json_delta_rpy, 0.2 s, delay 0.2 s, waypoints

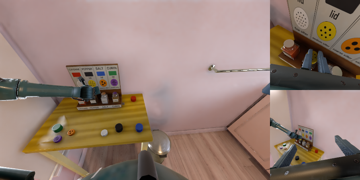R 295 -259 1368, 67 74 -6, 72 -63 28, 110. L 568 354 1045, 70 40 -59, 51 -86 1, 16. Base. Camera 110 5 1445, 78 8 -62, 10 -100 0

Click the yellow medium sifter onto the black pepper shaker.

{"right": {"position": {"x": 4.4, "y": 3.2, "z": -0.1}, "rotation": {"roll": -0.2, "pitch": 0.2, "yaw": 0.0}}, "left": {"position": {"x": -5.4, "y": 3.8, "z": 2.1}, "rotation": {"roll": 0.5, "pitch": 0.7, "yaw": 0.0}}, "base": {"forward": 0.0, "left": 0.1, "turn_left": 0.0}}
